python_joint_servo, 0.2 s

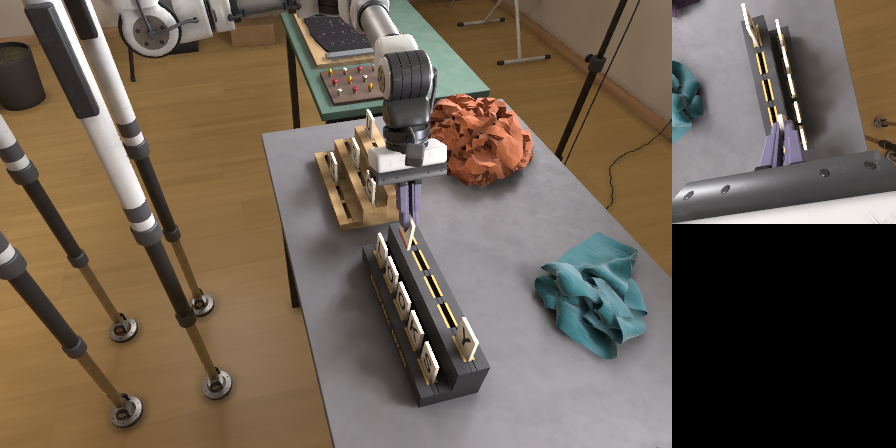R joints 1 94 90 100 87 68 -4, 559 -479 176, -4 -36 -93, -99 11 0, 5. Torso joints 636. Base. Camera 270 -933 710, 24 65 -72, 94 -34 0
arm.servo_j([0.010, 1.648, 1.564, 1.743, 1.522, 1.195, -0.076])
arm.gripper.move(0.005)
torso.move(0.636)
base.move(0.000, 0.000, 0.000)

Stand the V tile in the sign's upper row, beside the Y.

arm.servo_j([0.169, 1.652, 1.569, 1.541, 1.504, 1.217, -0.030])
arm.gripper.move(0.000)
